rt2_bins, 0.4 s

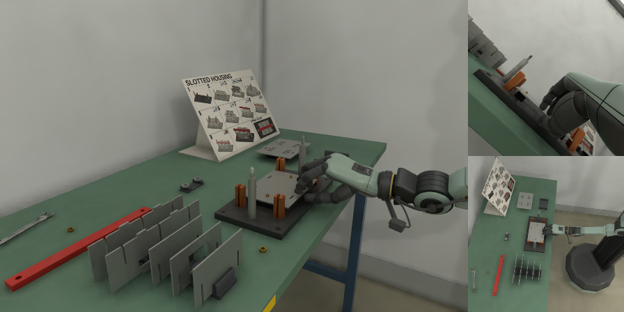R 526 -246 39, 66 -40 -63, 62 -17 76, 8, tips 19 45 146, 28 73 150, 4 71 150, -16 62 143. Base. Camera 623 490 390, 10 -94 -33, -100 -10 -2

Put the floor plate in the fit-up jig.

0 119 134 148 128 128 128 244 128 135 127 128 126 128 128 128 128 128 132 128 128 128 128
